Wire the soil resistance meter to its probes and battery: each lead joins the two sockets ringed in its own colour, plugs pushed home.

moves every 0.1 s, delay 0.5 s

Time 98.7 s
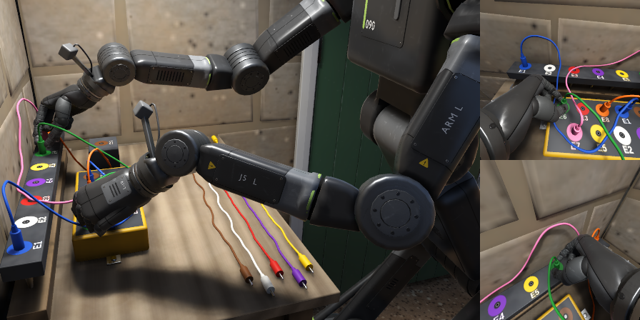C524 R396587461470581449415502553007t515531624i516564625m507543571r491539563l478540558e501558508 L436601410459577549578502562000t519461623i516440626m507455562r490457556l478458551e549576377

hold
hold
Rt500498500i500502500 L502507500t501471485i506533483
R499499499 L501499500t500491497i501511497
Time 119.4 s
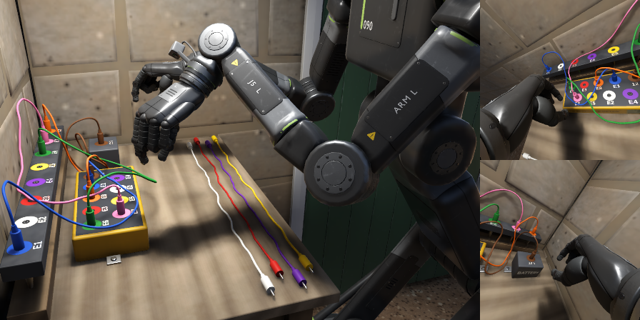C524 R439579509448586505416448518011t515528624i515565625m506544574r490540566l478539559e550583533 L462579424483598495572516568011t515472624i515435625m506457575r490460566l479461559e538572393

R510510527522493482500 L544519498478504480500e536519528
R508519526521490482500 L531526496479499478500e530517534
R507533522520488482500 L519536489480496477500e522512527
R507545518518488482500 L513543481481496478500e516507514
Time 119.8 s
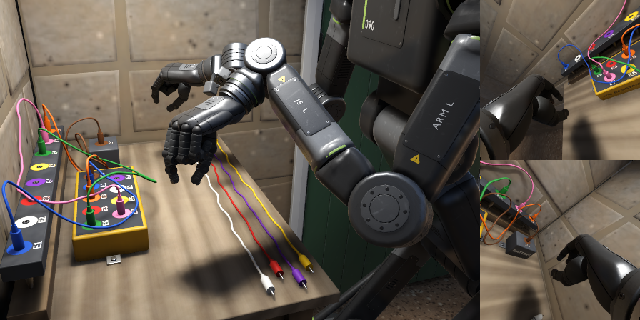C524 R452579508457582537413452508011t515528624i515565625m506544574r490540566l478539559e553584529 L480579404484594470584529546011t515472624i515435625m506457575r490460566l479461559e552576375

R510549512517490486500 L513544477483498481500e521505506
R513544507516492491500 L515538477486500486500e524504500
R513533503513494496500 L516529482490502491500
R511524502510495498500 L514521487493502494500
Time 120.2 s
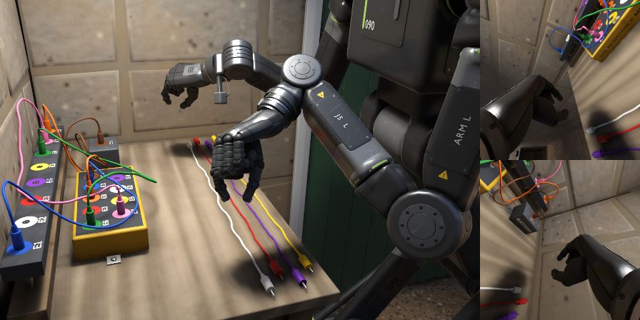C524 R457583519472577558404473489011t515528624i515565625m506544574r490540566l478539559e551581539 L499585401502584445593519532011t515472624i515435625m506457575r490460566l479461559e567584382

R506513501 L508512494496502497500
R502506500502499500500 L503505497
hold
hold
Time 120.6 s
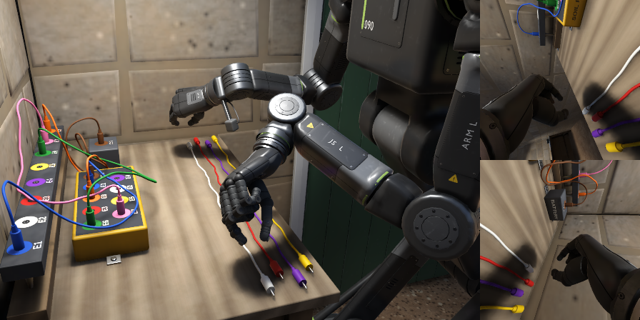C524 R461599525477566571404496472011t515528624i515565625m506544574r490540566l478539559e555578547 L505600393523566429594503533011t515472624i515435625m506457575r490460566l479461559e574586386

hold
hold
hold
R498499499 L498500500
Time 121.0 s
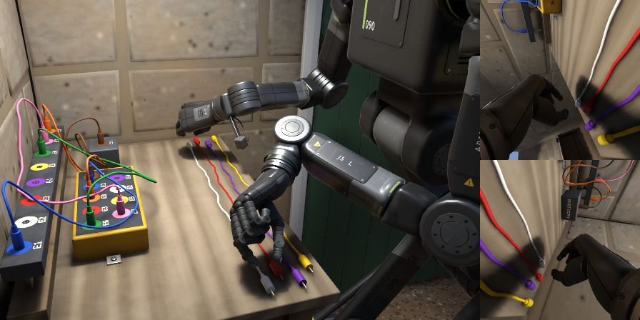C524 R464606526474560576405500468011t515528624i515565625m506544574r490540566l478539559e558578548 L509606390524560424595500531011t515472624i515435625m506457575r490460566l479461559e579586384

R498500499
hold
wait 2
R499506500500501500500 L500507499
R499513500 L500514499
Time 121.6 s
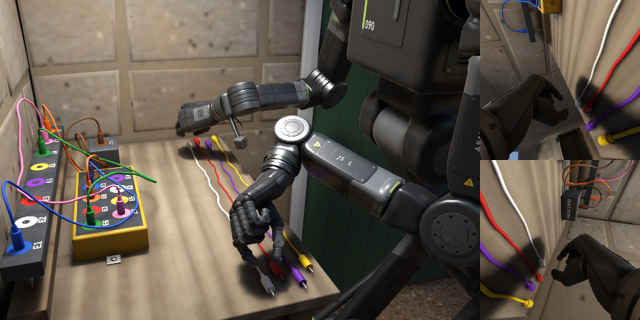C524 R464606526474560576405499468011t515528624i515565625m506544574r490540566l478539559e558578548 L509606390524560424595500531011t515472624i515435625m506457575r490460566l479461559e579586384

R499519501500502500500 L501519499501500500500
R499518501 L501518499
R499516500 L501516499
R499513499 L499513499
R498509499 L498509499
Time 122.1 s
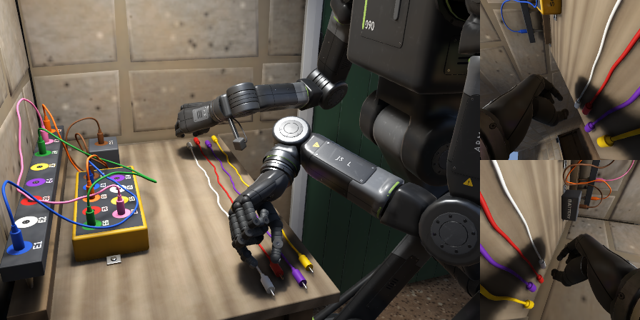C524 R464607526475560576405499469011t515528624i515565625m506544574r490540566l478539559e558578548 L509607390524560424595500531011t515472624i515435625m506457575r490460566l479461559e578586384

R498506499 L498506499
R498503499
L499502499
hold
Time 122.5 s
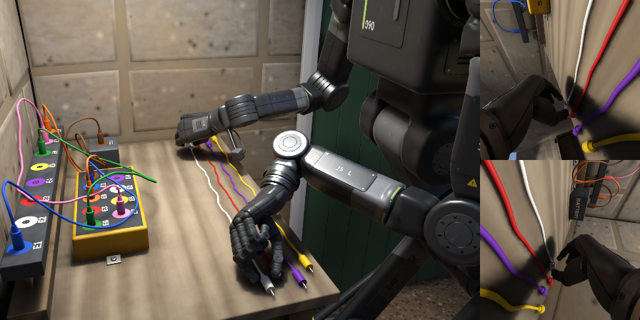C524 R463614526476560576405499470011t515528624i515565625m506544574r490540566l478539559e559579546 L509614390524560424595500531011t515472624i515435625m506457575r490460566l479461559e580587384

hold
Lt502501501
Rt502501500
Rt501505500i500496500 Lt501496500i500504500
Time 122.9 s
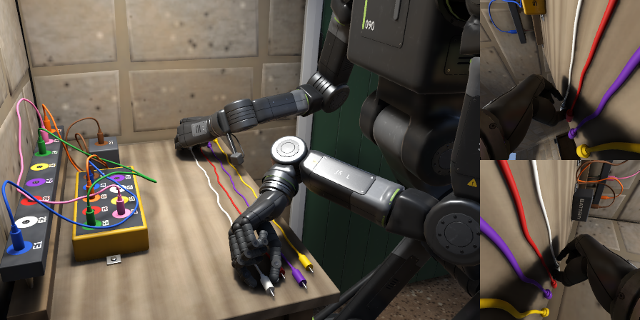C524 R463616526476560576405499470011t514528624i515565625m506544574r490540566l478539559e559579545 L508616390524560424595500531010t514471624i515435625m506457575r490460566l479461559e581587385

Lt501495500
Rt501505500 Lt501495500i501504500
R499501500500501499500t501505500i501494500 Lt501496500i501505500
Rt501505500 Lt501495500i501505500
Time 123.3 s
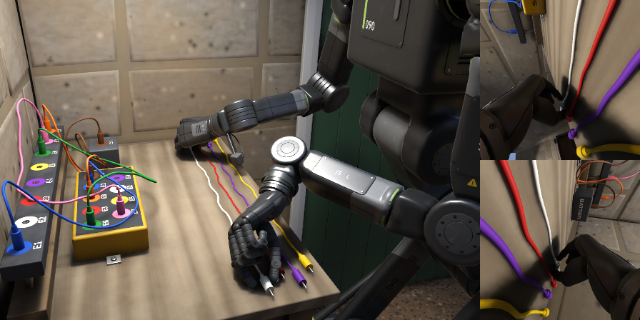C524 R463616526476560576405499470011t514528624i515565625m506544574r490540566l478539559e559579545 L508616390524561424595500531010t514471624i515435625m506457575r490460566l479461559e580587385

R500501500t501505500i501494500 Lt500495500i500506500
Rt500505500i501492500 Lt500497499i500504499
Rt501504499i501493498 Lt501491496i502510496m500500498r500500498l500500499
Rt501510496i502487495m500500497r500501498l501501498 Lt502485494i503516493m500500497r500500497l500500497
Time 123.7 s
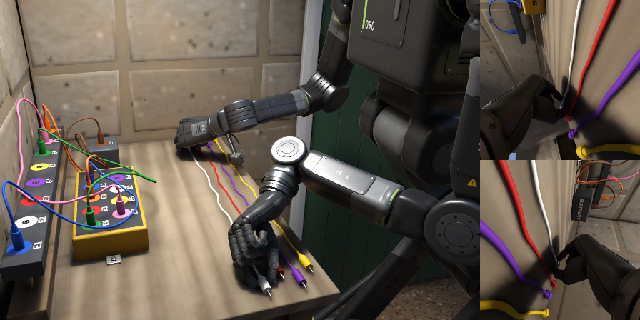C524 R463616526476560576405499470006t514532624i515563626m506544574r490540566l478539559e559579545 L508616390524560424595500531005t515467625i515438625m506457574r490460566l479461559e580587385

Rt502516493i503481491r500500497 Lt502483494i503518493l501500497
Rt502517493m500500497l501500497 Li503517494m500500497r500500497
Ri504480493m500500497r500500497l500500498 L500500500m500500497r500500497l501499498
Rm500500497r500500497l500500498 Lm500500497l500500498
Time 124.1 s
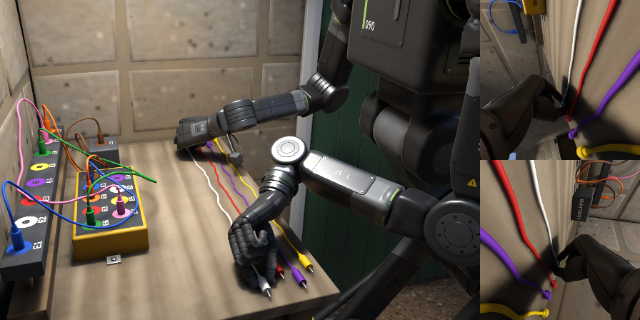C524 R463616526476560576404499471002t514535625i515561627m506544574r490540566l478539559e558580544 L508616390524560424595500531002t515465625i515440626m506457574r490460566l479461559e580587385

Rm500500497l500500498 Lm500500497r500500497l500500498
Rt502516495m500500497r500500497l501501498 Lm500500497l500500498
R501499499498500499500 L499497500501499501500
R500480495491500497500t502515495i501482493m500500497r500501497l500501498 L496476502507495506500t502486495i503516494m500500497r500499498l500499498
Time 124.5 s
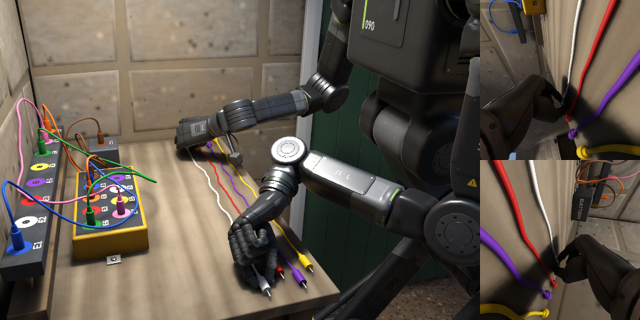C524 R463616526476560576404499471000t515537624i515560626m506544571r490540563l479540557e559580544 L508616390524560424595500531000t515464624i516441625m506457571r490460562l479461556e580587385

R499458491483501495500e491494510 L492454505514492512500t502489496i502513495m500500497r500499498
R495442486477501495500t503515495i501483493m500500497r500501498l500500498e482494507 L485444507519491517500t501494498i501508497l500499498
R493443482475502494500t503513496i502485495m500500497r500501498l500501498e476496500 L479450508520491518500t501495499i500506498m500499498r500499499l500499499
R490449478475502494500t503514495i503484494m500501498 L471459506521493517500t501492498i501507498
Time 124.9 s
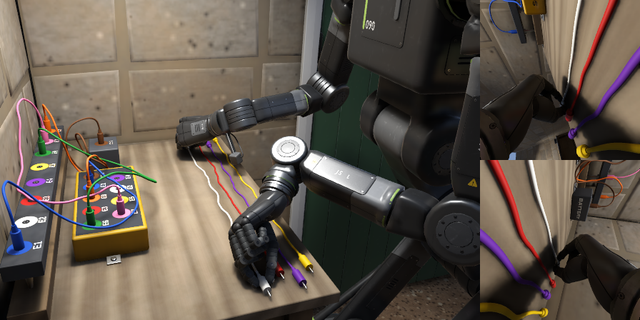C524 R462615526476560577404499471000t515537624i518560626m506544568r490540560l479540554e558580544 L508616390524560424595500531000t515464624i516440626m507456567r490460559l479460554e580587385

R487453475475502494500r499501499 L465464504521494518500t501491497i501509497r499498499e477498512
R484458471474502494500t501510497i501488496r499502499 L463466496521495519500t501489497i501510497e479498506
R484463468474502494500t501506498i500492497 L464466487519495521500t501488496i501512496e483497501
R484468464474502494500t501507498m500500501r500501501l500500501 L468465475518493522500t502487496i502513496e487497497
